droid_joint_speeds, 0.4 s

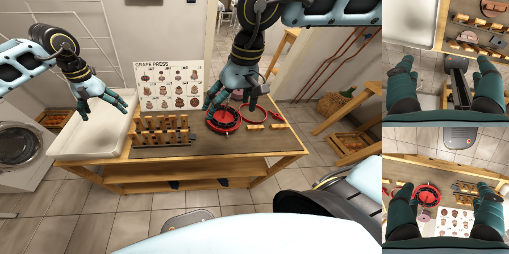R joints -21 133 47 120 -47 84 143, 358 -193 1209, 0 0 -100, 0 100 0, 112, tips 19 -66 131, 19 66 131, -19 66 131, -19 -66 131. L joints 102 40 -91 84 -81 98 -46, 525 202 1133, 0 0 -100, 0 -100 0, 112, tips 19 66 131, 19 -66 131, -19 -66 131, -19 66 131. Torso joints 769. Base. Camera 119 -20 1463, 60 -15 -78, -25 -97 0

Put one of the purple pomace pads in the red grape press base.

[0.03, -0.02, 0.00, 0.04, 0.01, 0.01, 0.02, 0.00, 0.000, 0.000, 0.000, 0.000, 0.000, 0.000, 0.000, 0.000, 0.000, 0.000, 0.000, 0.000, 0.01, 0.03, 0.01, 0.07, 0.00, 0.00, 0.04, 0.00, 0.000, 0.000, 0.000, 0.000, 0.000, 0.000, 0.000, 0.000, 0.000, 0.000, 0.000, 0.000, 0.000, 0.169, 0.003, 0.378]
